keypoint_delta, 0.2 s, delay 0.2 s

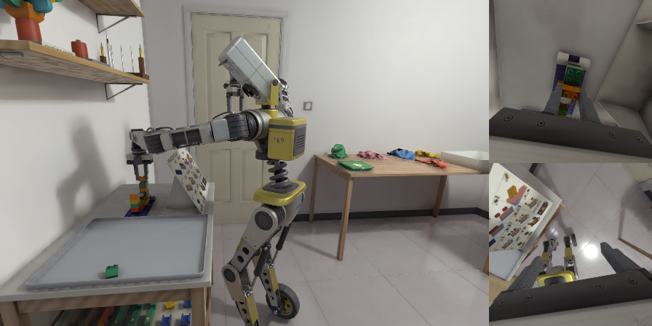R -52 37 1388, 0 100 0, 54 0 84, 110. L -503 365 1108, 0 100 1, 99 0 14, 30. Base. Camera 503, 0 25 97, 100 -1 0

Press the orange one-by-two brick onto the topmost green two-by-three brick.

L501514500471500495531500503 B500500500
